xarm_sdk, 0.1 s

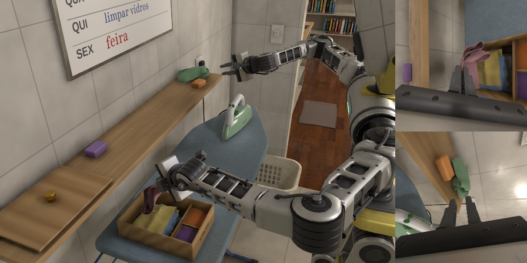R 570 -327 1196, 86 -37 -34, 31 -14 94, 20. L 586 285 1068, 64 -47 -60, -56 25 -79, 3. Base. Camera 236 941 1653, 30 -81 -50, -94 -33 -2
right.set_servo_cartesian([570.0, -327.1, 1196.0, 110.0, 0.0, 66.5])
right.set_gripper_position(156)
left.set_servo_cartesian([585.9, 284.8, 1068.1, -127.4, -6.1, -121.6])
left.set_gripper_position(26)
base.move(0.0, 0.0, 0.0)

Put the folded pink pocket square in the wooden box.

left.set_servo_cartesian([591.4, 287.3, 1062.7, -127.1, -6.6, -122.9])
left.set_gripper_position(28)
